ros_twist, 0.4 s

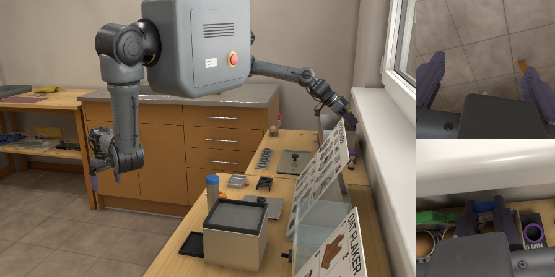R -218 -736 169, -63 -36 -69, -49 87 -1, 21. L 449 111 -13, 0 0 -100, 0 -100 0, 94. Base. Camera -783 802 613, 65 -69 -31, -74 -68 -4

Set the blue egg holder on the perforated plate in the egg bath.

right_twist: {linear: {x: 0.000, y: -0.002, z: -0.002}, angular: {x: 0.01, y: 0.01, z: 0.00}}
right_gripper: {position: 0.038}
left_twist: {linear: {x: 0.000, y: 0.000, z: 0.000}, angular: {x: 0.00, y: 0.00, z: 0.00}}
left_gripper: {position: 0.094}
cmd_vel: {linear: {x: 0.000, y: 0.000}, angular: {z: 0.000}}
